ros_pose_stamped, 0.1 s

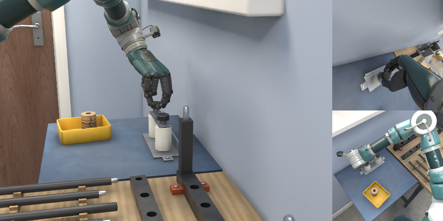R 533 -225 903, -1 0 -100, 25 -97 -1, 21, tips 15 29 124, 24 64 125, 6 65 125, -10 43 56, -22 42 51. Base. Camera -19 -1125 1197, 52 80 -29, 84 -54 0
pose: {position: {x: 0.5326, y: -0.2250, z: 0.9027}, orientation: {x: -0.992, y: -0.126, z: 0.007, w: 0.002}}
gripper: {position: 0.0211}
thumb: {thumb_x: 0.0152, thumb_y: 0.0286, thumb_z: 0.1241}
index: {index_x: 0.0238, index_y: 0.0645, index_z: 0.1250}
middle: {middle_x: 0.0061, middle_y: 0.0648, middle_z: 0.1251}
ring: {ring_x: -0.0100, ring_y: 0.0433, ring_z: 0.0557}
little: {little_x: -0.0218, little_y: 0.0416, little_z: 0.0509}
base: {forward: 0.0000, left: 0.0000, turn_left: 0.000}

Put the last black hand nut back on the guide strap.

pose: {position: {x: 0.5326, y: -0.2254, z: 0.9031}, orientation: {x: -0.992, y: -0.126, z: 0.007, w: 0.002}}
gripper: {position: 0.0259}
thumb: {thumb_x: 0.0152, thumb_y: 0.0259, thumb_z: 0.1244}
index: {index_x: 0.0240, index_y: 0.0674, index_z: 0.1251}
middle: {middle_x: 0.0062, middle_y: 0.0678, middle_z: 0.1254}
ring: {ring_x: -0.0104, ring_y: 0.0429, ring_z: 0.0559}
little: {little_x: -0.0214, little_y: 0.0416, little_z: 0.0509}
